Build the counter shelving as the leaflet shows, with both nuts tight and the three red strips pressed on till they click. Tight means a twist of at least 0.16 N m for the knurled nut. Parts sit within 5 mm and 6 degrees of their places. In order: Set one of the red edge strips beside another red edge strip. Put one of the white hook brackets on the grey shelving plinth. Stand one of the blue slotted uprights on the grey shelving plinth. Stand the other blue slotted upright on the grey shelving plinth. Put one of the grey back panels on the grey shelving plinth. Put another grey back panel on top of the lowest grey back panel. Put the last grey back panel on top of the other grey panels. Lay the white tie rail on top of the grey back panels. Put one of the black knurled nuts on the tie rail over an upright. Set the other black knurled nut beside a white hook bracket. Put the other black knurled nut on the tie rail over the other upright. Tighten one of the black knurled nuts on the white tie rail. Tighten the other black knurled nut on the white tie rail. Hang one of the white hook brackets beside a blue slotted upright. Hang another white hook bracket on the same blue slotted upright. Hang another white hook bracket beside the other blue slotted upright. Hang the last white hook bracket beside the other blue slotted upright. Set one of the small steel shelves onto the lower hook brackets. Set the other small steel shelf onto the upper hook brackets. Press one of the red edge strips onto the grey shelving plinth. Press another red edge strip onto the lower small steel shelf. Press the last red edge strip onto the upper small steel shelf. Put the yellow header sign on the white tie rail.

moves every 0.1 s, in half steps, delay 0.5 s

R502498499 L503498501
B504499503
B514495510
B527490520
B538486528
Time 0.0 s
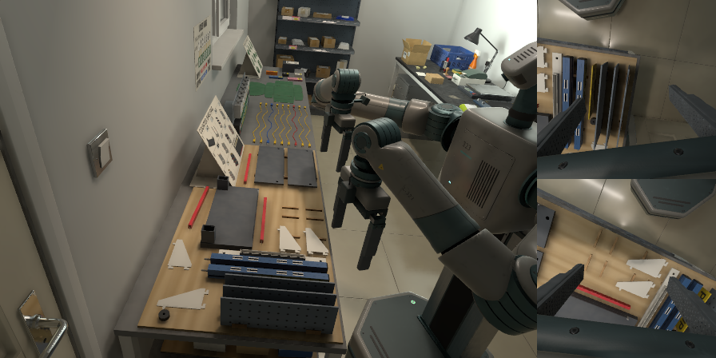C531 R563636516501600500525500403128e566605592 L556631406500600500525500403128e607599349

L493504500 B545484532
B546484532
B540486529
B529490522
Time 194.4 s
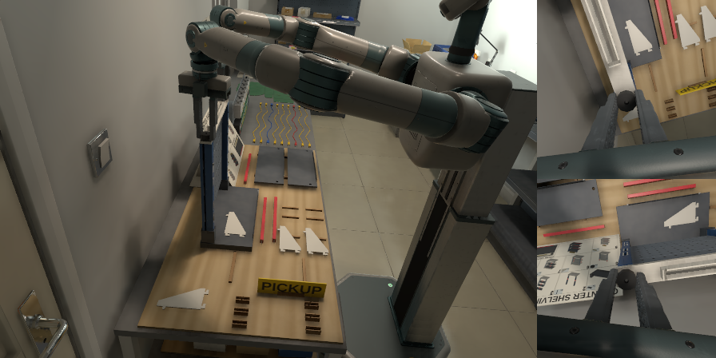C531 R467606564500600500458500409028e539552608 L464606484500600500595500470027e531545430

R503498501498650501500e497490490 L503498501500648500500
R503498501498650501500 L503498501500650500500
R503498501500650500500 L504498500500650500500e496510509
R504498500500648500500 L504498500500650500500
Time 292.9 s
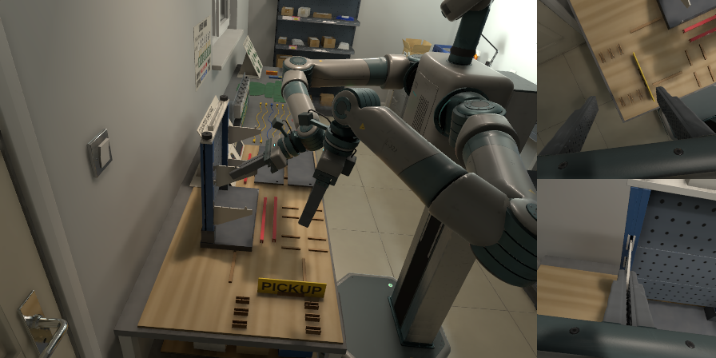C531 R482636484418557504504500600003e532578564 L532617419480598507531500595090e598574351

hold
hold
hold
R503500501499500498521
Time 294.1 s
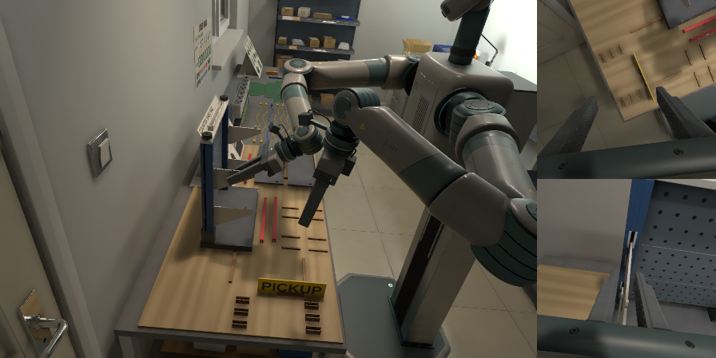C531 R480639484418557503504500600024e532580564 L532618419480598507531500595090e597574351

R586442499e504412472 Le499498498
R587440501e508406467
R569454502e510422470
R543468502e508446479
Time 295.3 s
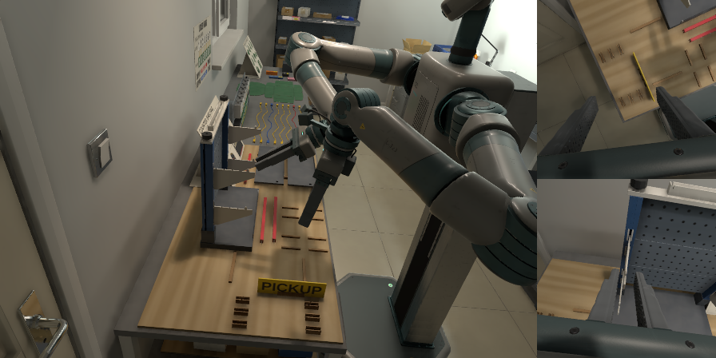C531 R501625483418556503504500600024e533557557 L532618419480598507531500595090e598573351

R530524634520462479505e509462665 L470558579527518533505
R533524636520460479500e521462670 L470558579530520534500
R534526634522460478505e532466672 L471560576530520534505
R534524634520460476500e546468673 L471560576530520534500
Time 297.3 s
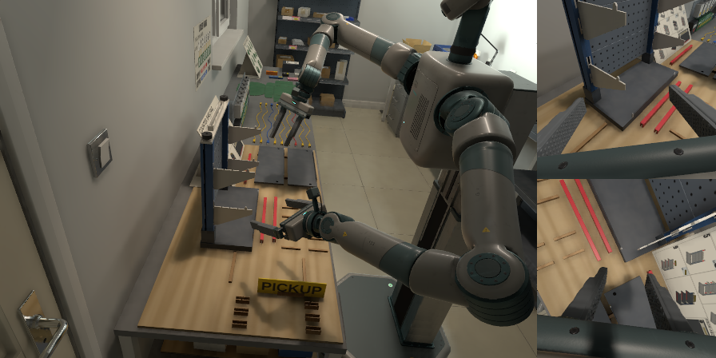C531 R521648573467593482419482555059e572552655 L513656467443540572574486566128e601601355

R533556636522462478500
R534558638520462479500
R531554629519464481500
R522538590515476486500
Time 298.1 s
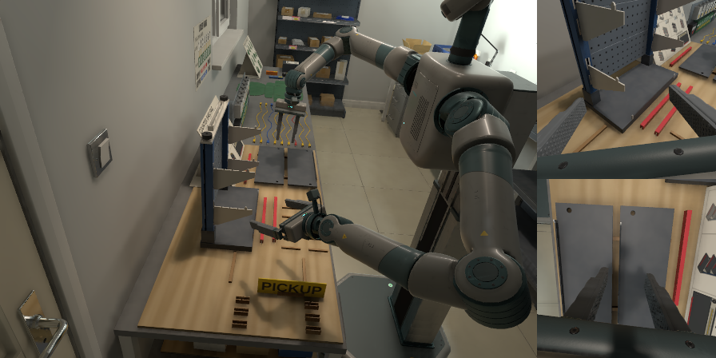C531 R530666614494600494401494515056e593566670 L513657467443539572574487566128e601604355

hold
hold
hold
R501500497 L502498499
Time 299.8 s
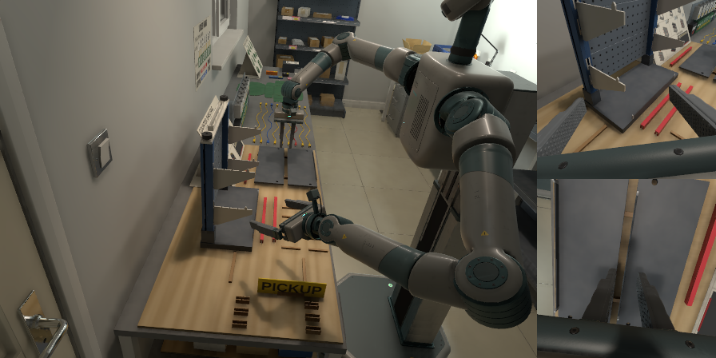C531 R533680625501600500400501504032e592572670 L513657467443539572574487566128e601604355

hold
hold
R502500499500500500476
hold
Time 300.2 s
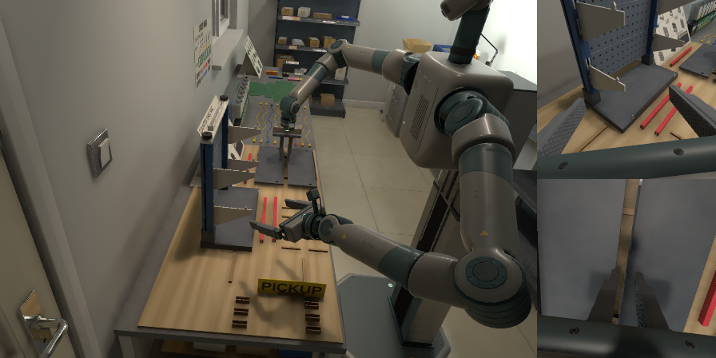C531 R533699625500600500400500505024e588580667 L513657467443539572574487566128e602604355

hold
hold
R502494499
R502476499
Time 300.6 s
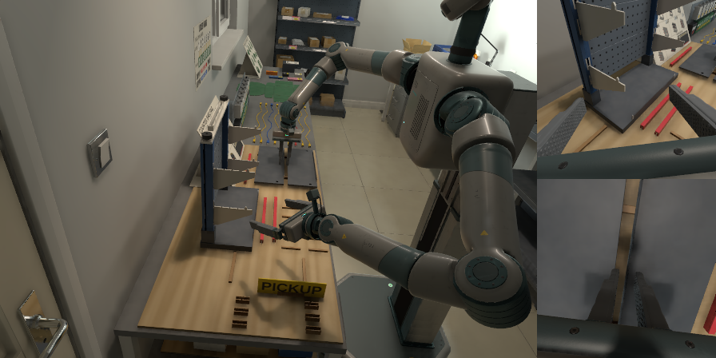C531 R533703625500600500400500505024e586583666 L513657467443539572574487566128e601604355

R502454499
R500436500501500502500
R500428500e516468511
R502446499e512472509
hold
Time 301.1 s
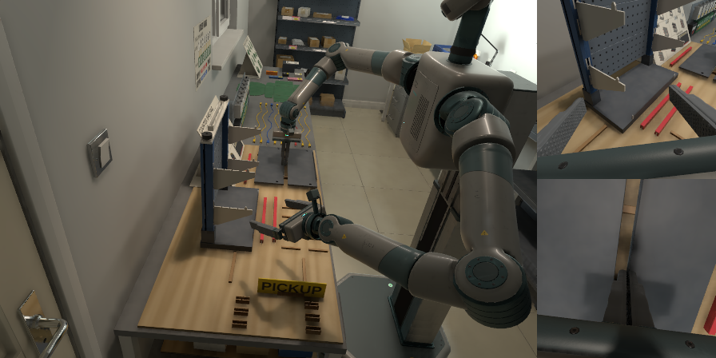C531 R533703625500600500400500505003e586583666 L513657467443539572574487566128e601604355

hold
hold
hold
hold
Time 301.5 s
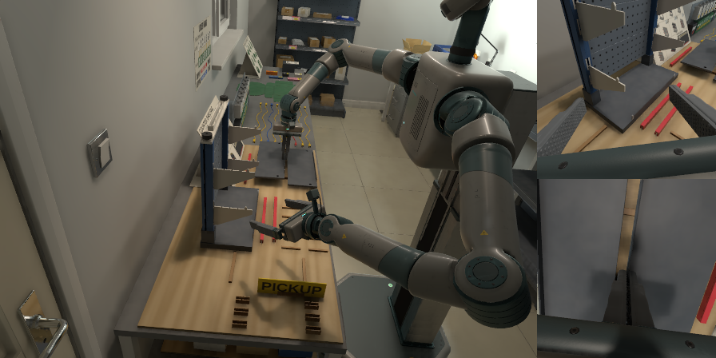C531 R533695625501600500400501505003e588579667 L513657467443539572574487566128e602604355

R511480461
R522464421
R529450386500498504500
R534446374e453488472
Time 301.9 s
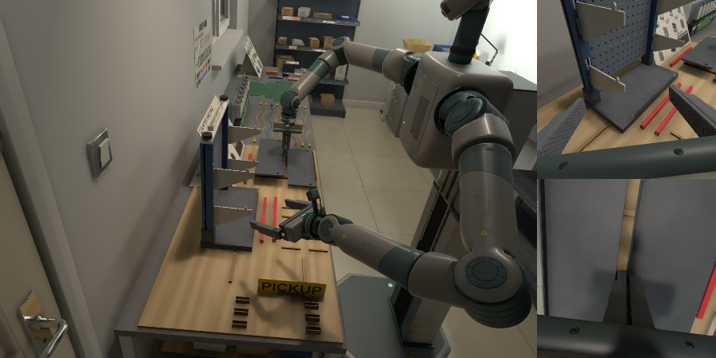C531 R533692625501600500400501505003e589577668 L513657467443539572574487566128e602604355

R536446373e444486466
R533448373
R529450375
R523448372
R513450371e411486430
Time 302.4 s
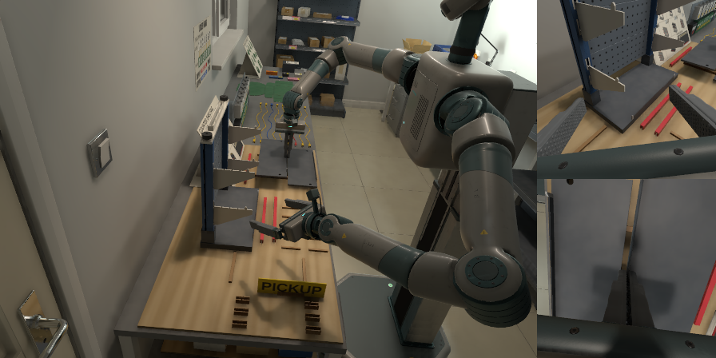C531 R535688615500600501400500505003e587577667 L513657468443539572574487566128e602604355

R505450369
R496452369
R491452370
R490452371e412484397
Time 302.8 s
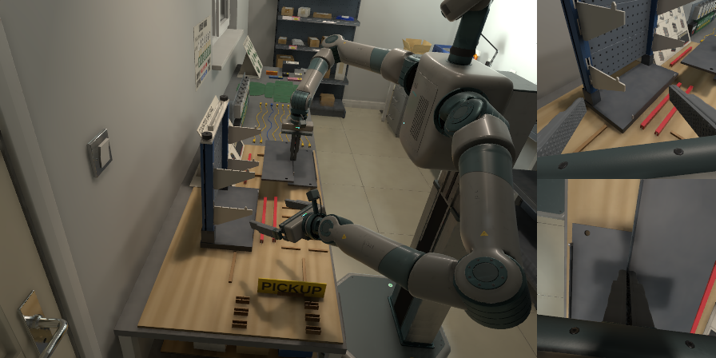C531 R540680595499600501400499504003e577574661 L513657467443539572574487566128e601604355

R489452369e416478392
R489450369e422478386
R487452370e429480382
R479452372e437476384
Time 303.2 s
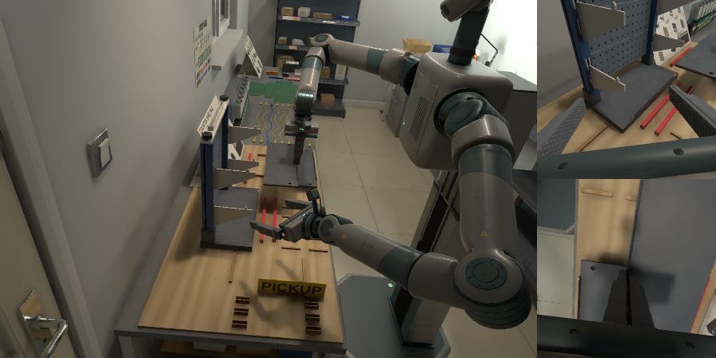C531 R541672574500600501400500504003e563572649 L513657467443539572574487566128e601604355

R466456378e445478386
R439466395e456486396
R412476416e467492415
R387486440
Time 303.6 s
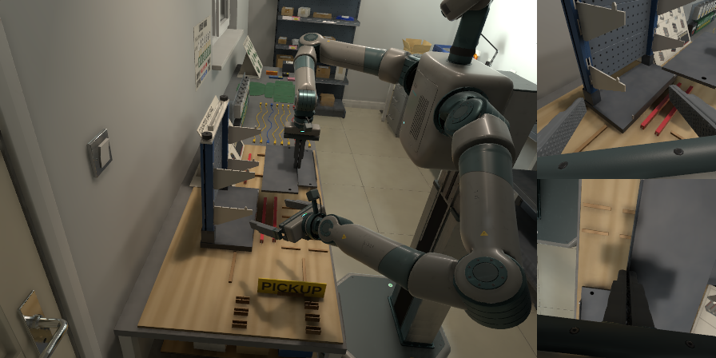C531 R539665552500600501400500504003e549569631 L513657467443539572574487566128e602604355

R374492457
R368500475
R372508489
R407508498
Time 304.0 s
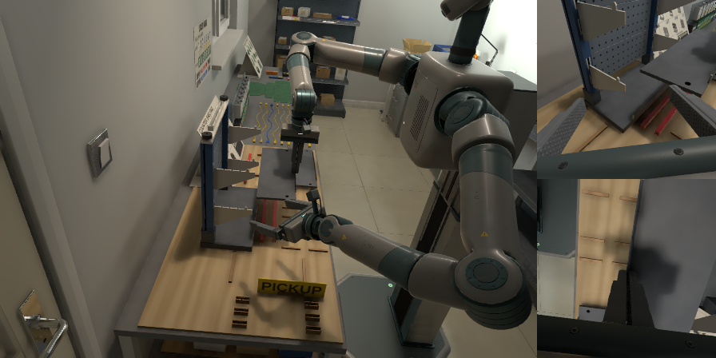C531 R534658532500600501400500504003e539566613 L513657467443539572574487566128e602604355

hold
hold
R498496504
R500496504
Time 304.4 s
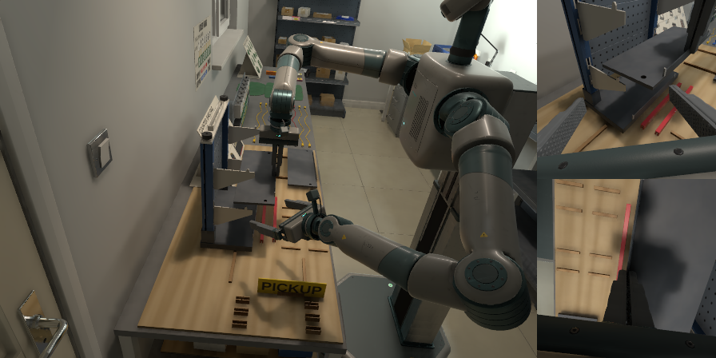C531 R515657523501600500400501504003e535567602 L513657467443539572574487566128e602604355

hold
R499502503
R497512502500502507500
R497520502
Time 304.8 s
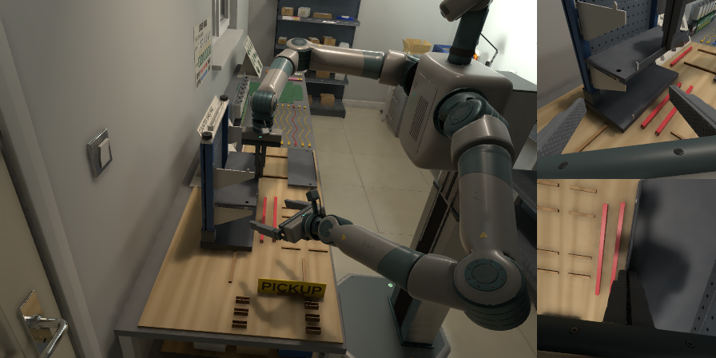C531 R503659522500600500400500504003e534569599 L513657467443539572574487566128e602604355

R498522501
R501516502500500504500
hold
hold
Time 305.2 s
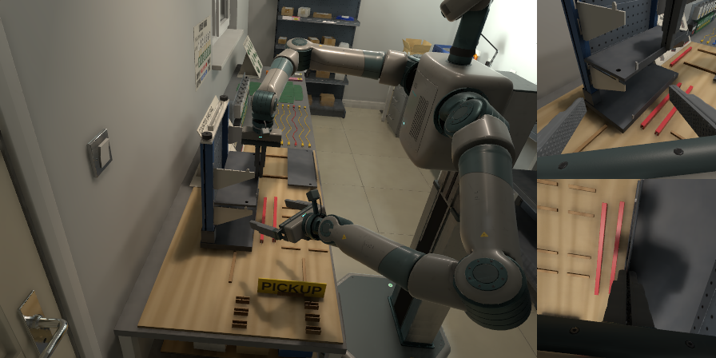C531 R503659522500600500400500504003e534569599 L513657467443539572574487566128e602604355

hold
hold
hold
hold
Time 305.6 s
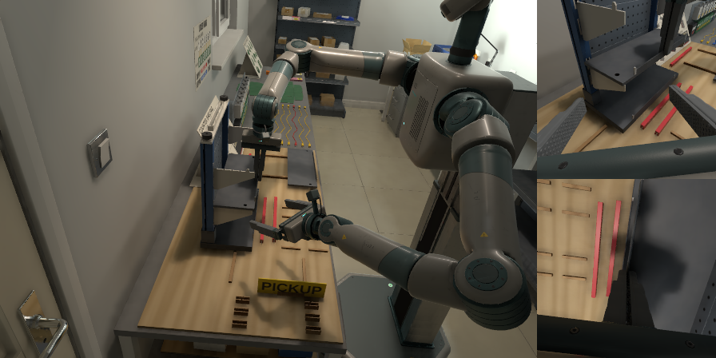C531 R502663522497600500400497505003e534571599 L513657467443539572574487566128e602604355

R500494504
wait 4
R501498502
R499502503
R499506503
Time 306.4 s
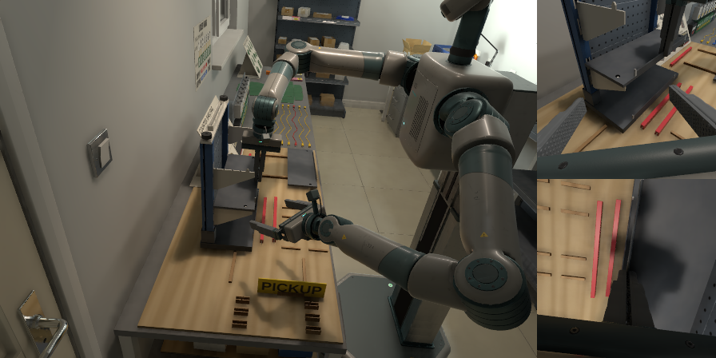C531 R502663523497600500400497505003e534572599 L513657467443539572574487566128e602604355

R499506503
R499504503
R499502503501500502521
hold
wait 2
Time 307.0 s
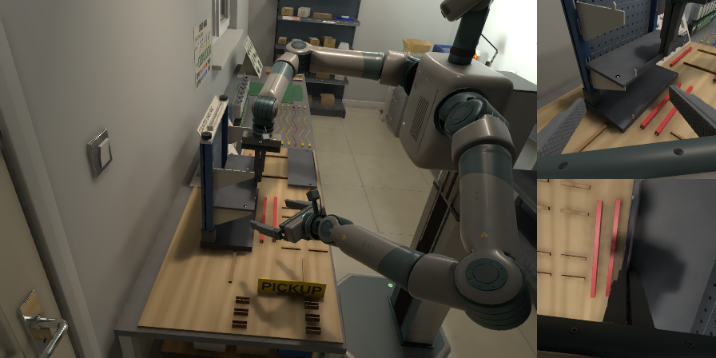C531 R502664523497600500400497505003e534572599 L513657467443539572574487566128e602604355

R504494502
R504466502
R502438503e501460502
R501438502
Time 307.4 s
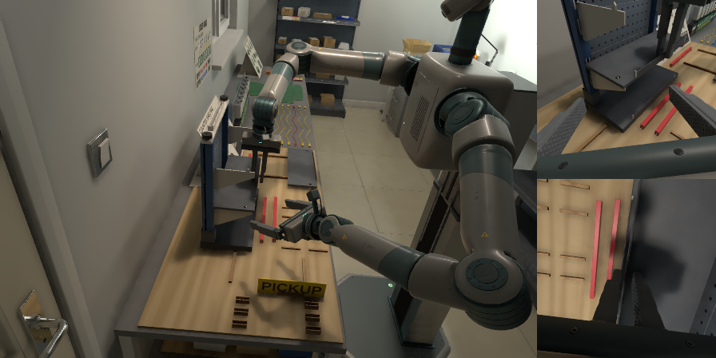C531 R502664523497600500400497505024e534572599 L513657467443539572574487566128e602604355

hold
hold
hold
hold
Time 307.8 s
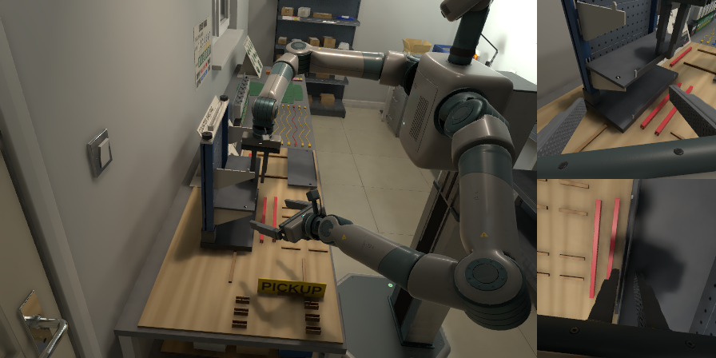C531 R502664523496600500400496504024e534572599 L513657467443539572574487566128e602604355

R527496537499500498506 L503454501
R552494574499500498512 L503408501
R572492608 L504368502
R580492617499500498506 L506356506
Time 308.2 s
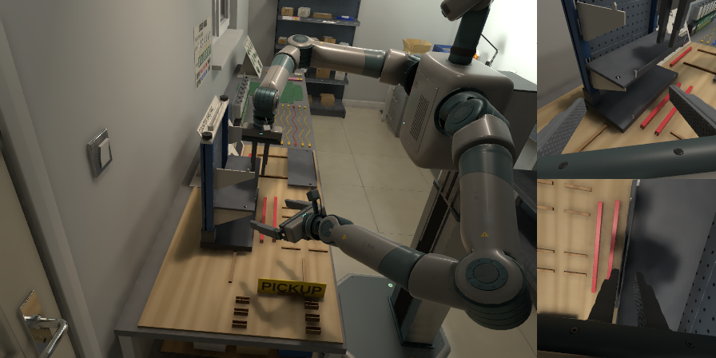C531 R502656523496600500400496504024e535567599 L513657467443539572574487566128e602604355

R581492619 L505354504
R581494615501500497506e557488610 L503362501
R581494615e565488611 L504402500
R581494615501500497506e570488605 L505446501
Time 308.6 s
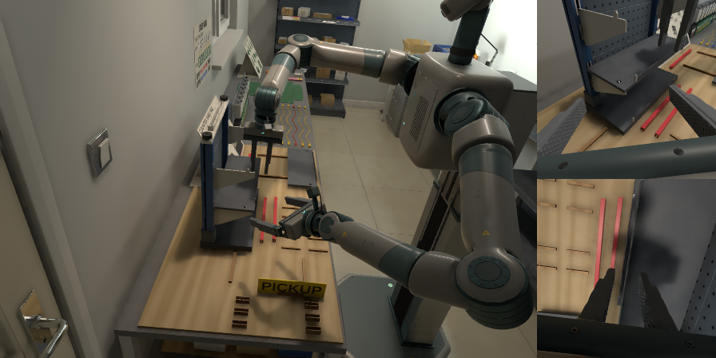C531 R503656525497600500400497504036e536566604 L512654467443539572574486566128e601600354

R580494617 L504480502
R580496617
R579502616
R579510616 L502498503
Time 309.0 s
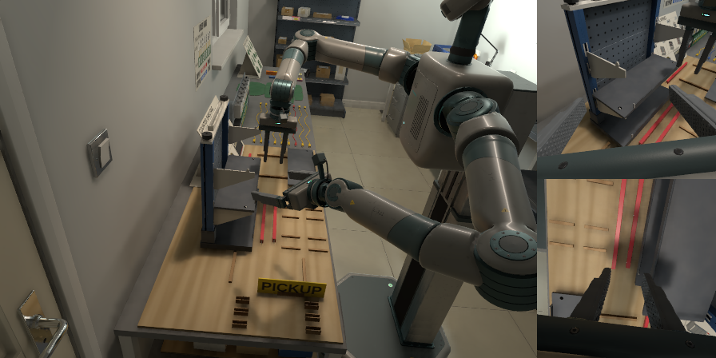C531 R517655546497600500400497504048e544564624 L513629467443539572574487566128e601586351

R578520614e604514594
R577528612501500497505e609520588
R577534612e614522581
R577538612501500497497e620524575
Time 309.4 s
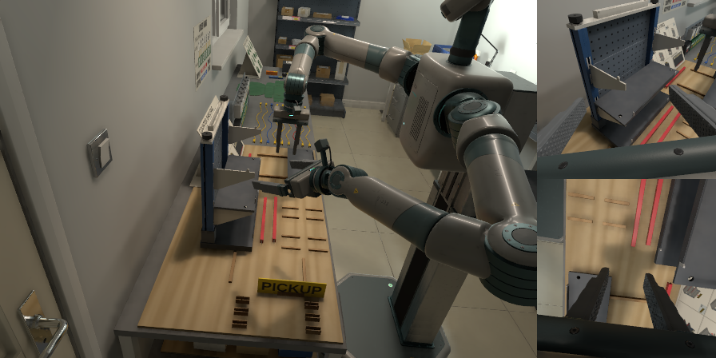C531 R530654564497600500400497504054e557563642 L513622467443539572574487566128e602583351

R577538612
R578536609
R578538609502500499500
R578536609
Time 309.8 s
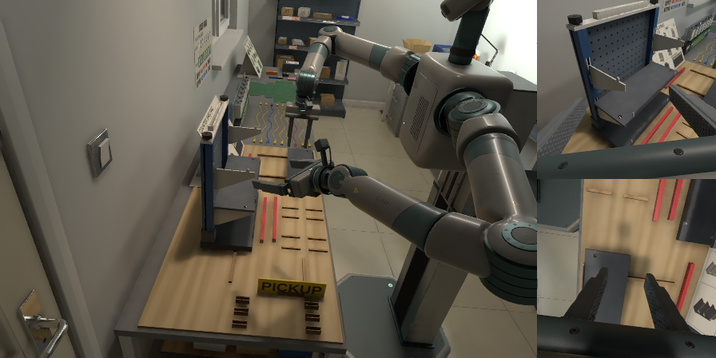C531 R542657583498600500400498504059e574565658 L513622467443539572574487566128e602583351

R576536611
R572534604501500497500
R553526576
hold
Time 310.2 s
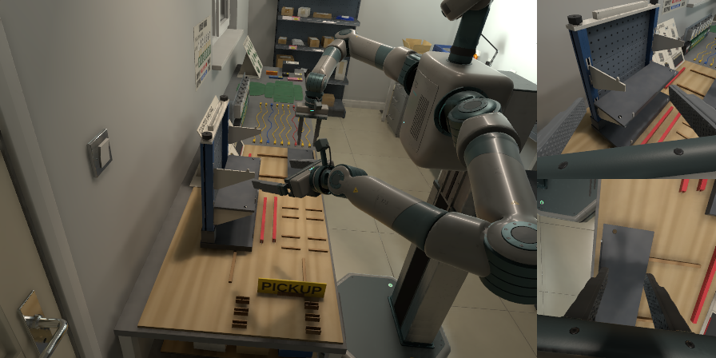C531 R554663601499600499400499504056e596569671 L513622467443539572574487566128e601583351

R511504514
hold
hold
hold
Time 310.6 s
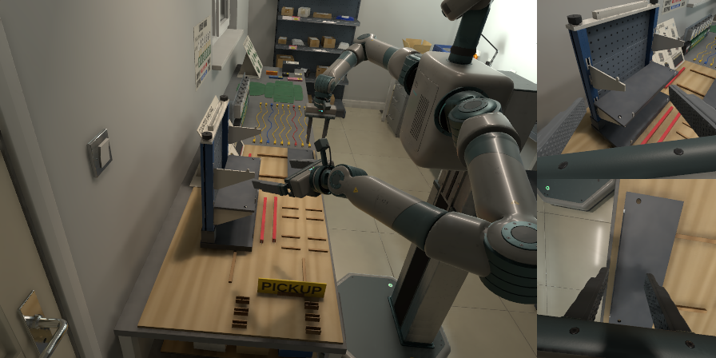C531 R566669619499600500400499504056e620573678 L513622467443539572574487566128e601583351

hold
hold
R502498496
hold
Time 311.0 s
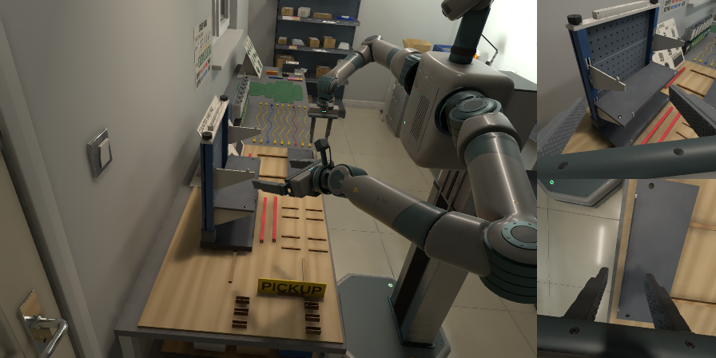C531 R570671624500600500400500504056e627574679 L513622467443539572574487566128e601583351

hold
hold
hold
R502534499500500500488
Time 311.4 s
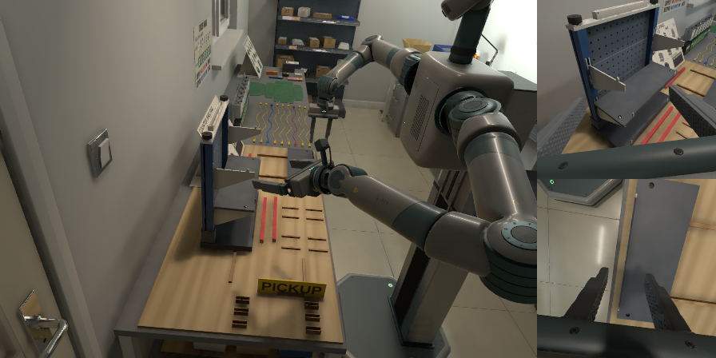C531 R570671624500600500400500504056e627574679 L513622467443539572574487566128e601583351

R502570499500500500476
R503600498
R502608499501500502493
R503608498
R503602498499500503500
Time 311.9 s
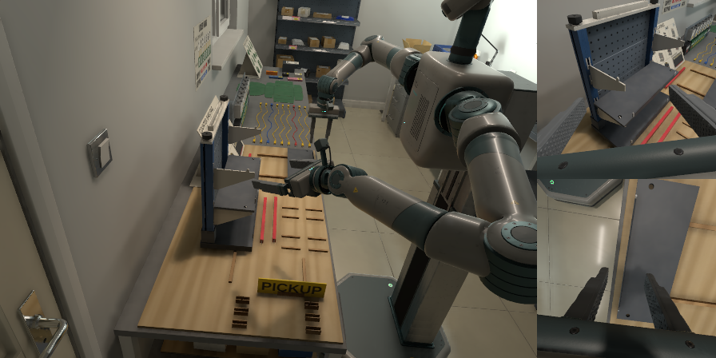C531 R570671624500600500400500504056e627574679 L513622467443539572574487566128e601583351

R503588498
R503570501
R500542500
hold
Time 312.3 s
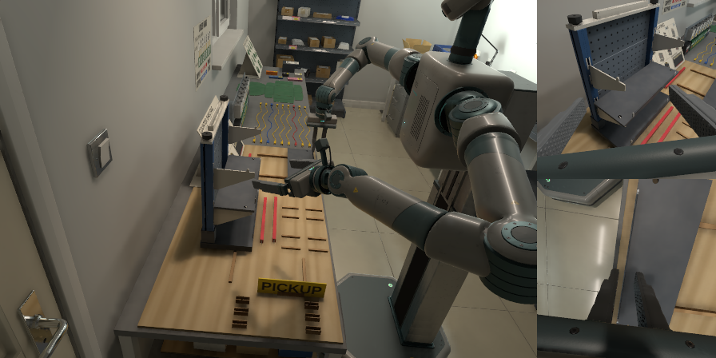C531 R570682624501600500400501504024e620577678 L513622467443539572574487566128e601583351

hold
R502500499500500500475
hold
hold
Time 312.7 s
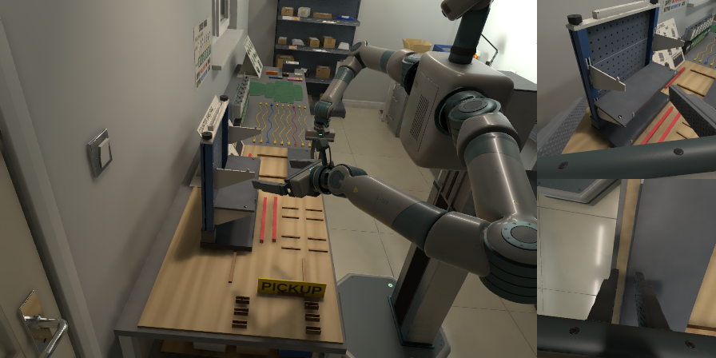C531 R570700623500600500400500504025e613582676 L513622467443539572574487566128e601583351

hold
R502496499
R502478499
R502456499
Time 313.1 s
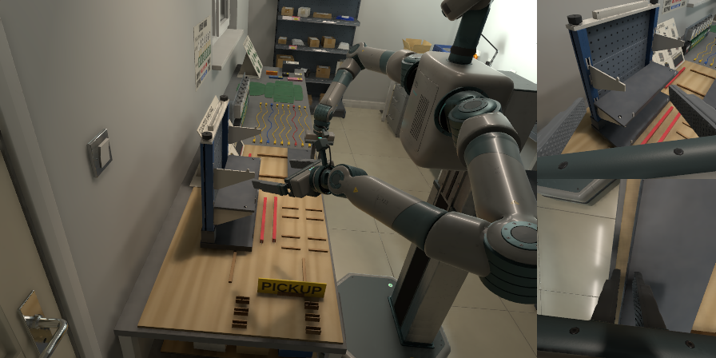C531 R570703624500600500400500504019e612583676 L513622467443539572574487566128e601583351

R500436500
R502430499
R503446501
R502468499
hold
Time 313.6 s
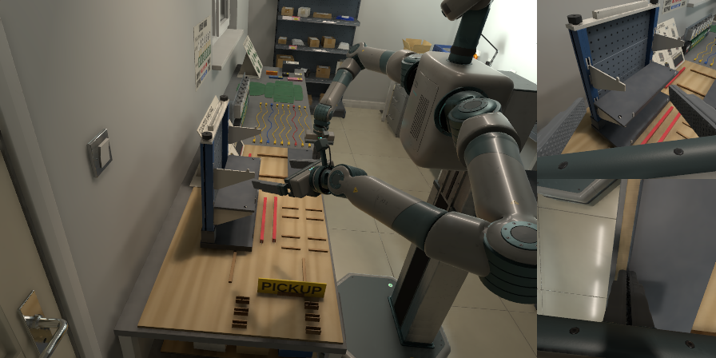C531 R570702624501600500400501504003e612583676 L513622467443539572574487566128e601583351

hold
hold
hold
R487460475
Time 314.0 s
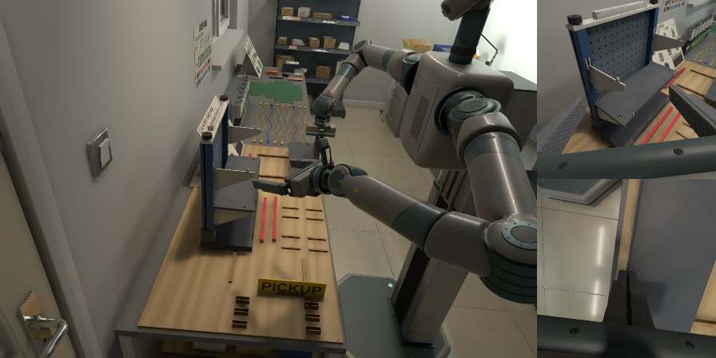C531 R570692623500600500400500504003e617580678 L513622467443539572574487566128e601583351

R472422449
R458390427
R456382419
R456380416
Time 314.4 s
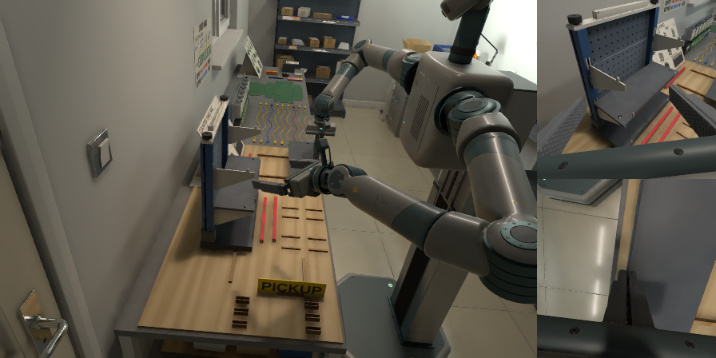C531 R570691623501600500400501504003e618580678 L513622467443539572574487566128e601583351

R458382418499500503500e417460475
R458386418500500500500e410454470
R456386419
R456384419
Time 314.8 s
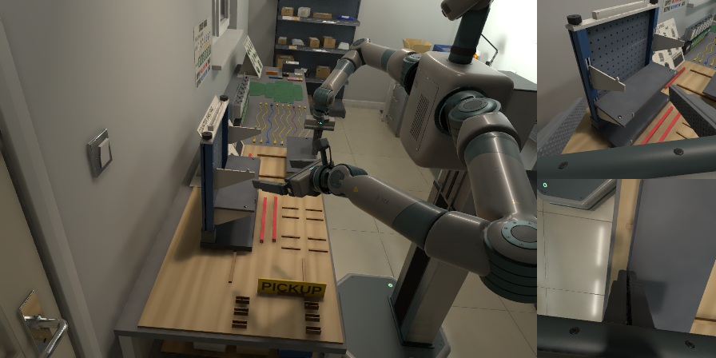C531 R565680616501600500400500505003e614578677 L513622467443539572574487566128e601583351

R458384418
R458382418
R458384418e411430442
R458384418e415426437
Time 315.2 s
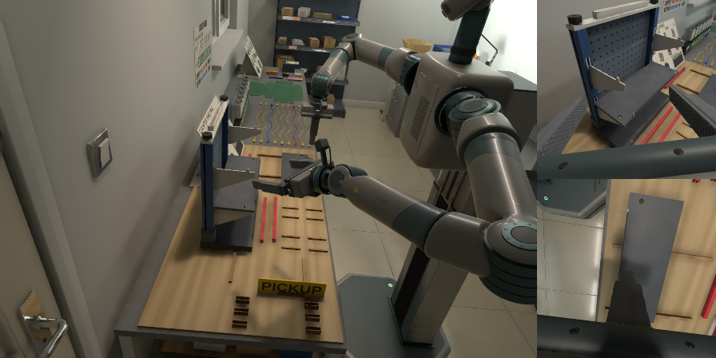C531 R558661602499600500400499504000e602573674 L513622467443539572574487566128e601583351

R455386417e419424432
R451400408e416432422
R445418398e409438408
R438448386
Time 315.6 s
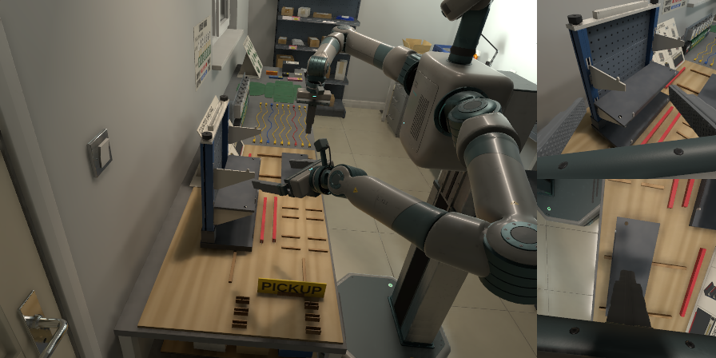C531 R550642589500600500400500504000e587564667 L513622467443539572574487566128e601583351

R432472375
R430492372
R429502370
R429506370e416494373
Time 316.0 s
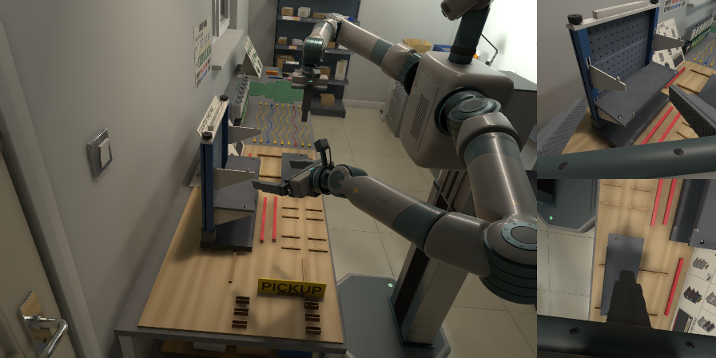C531 R542625575500600500400500504000e574552656 L513622467443539572574487566128e601583351

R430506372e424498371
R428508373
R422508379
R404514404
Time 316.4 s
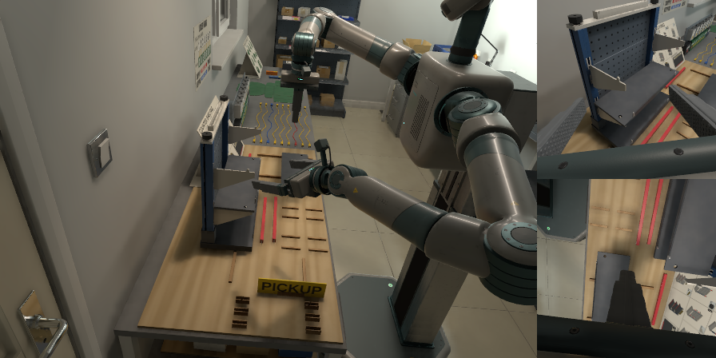C531 R531620555501600501400501504000e557546638 L513622467443539572574487566128e601583351

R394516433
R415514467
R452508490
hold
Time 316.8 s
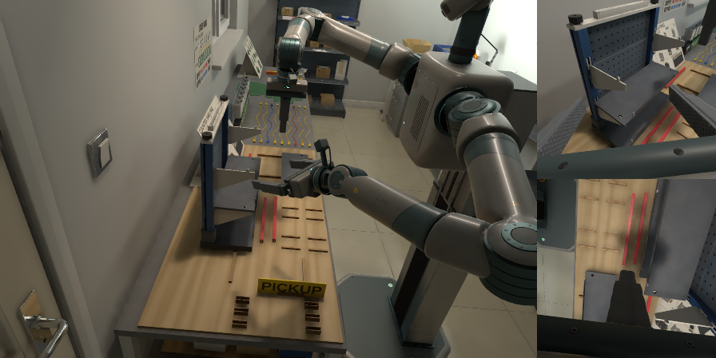C531 R519621534501600501400501504000e544545617 L513622467443539572574487566128e601583351

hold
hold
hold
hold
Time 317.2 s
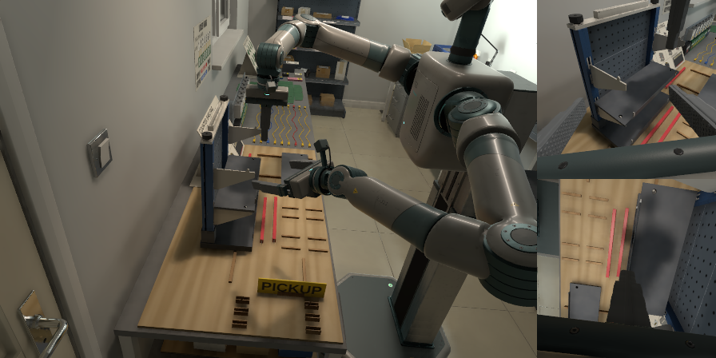C531 R504623522501600500400501504000e537549601 L513622467443539572574487566128e601583351

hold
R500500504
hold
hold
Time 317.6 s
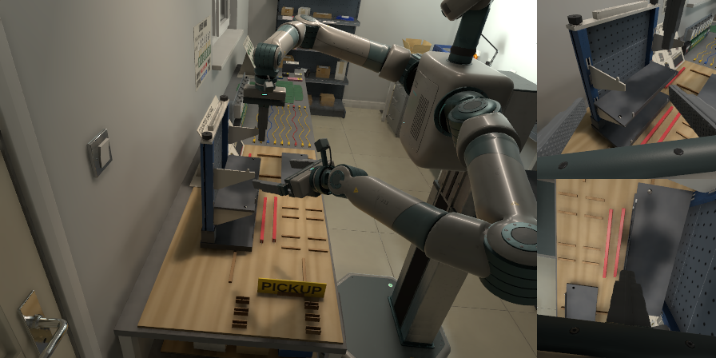C531 R503624522500600500400500504000e537549600 L513622467443539572574487566128e601583351

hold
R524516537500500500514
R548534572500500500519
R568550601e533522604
